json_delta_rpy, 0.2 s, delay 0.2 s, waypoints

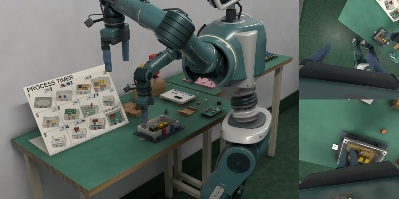R 390 15 70, 1 1 -100, 16 -99 -1, 8. L 321 344 438, 0 0 -100, 0 -100 0, 110. Base. Camera -289 1429 818, 39 -84 -38, -91 -40 -4

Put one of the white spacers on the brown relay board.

{"right": {"position": {"x": 1.5, "y": -0.6, "z": -1.8}, "rotation": {"roll": 0.0, "pitch": -0.1, "yaw": -0.2}, "grip": 0.00}, "left": {"position": {"x": 0.3, "y": 0.6, "z": -0.8}}, "base": {"forward": -0.1, "left": 0.0, "turn_left": 0.0}}
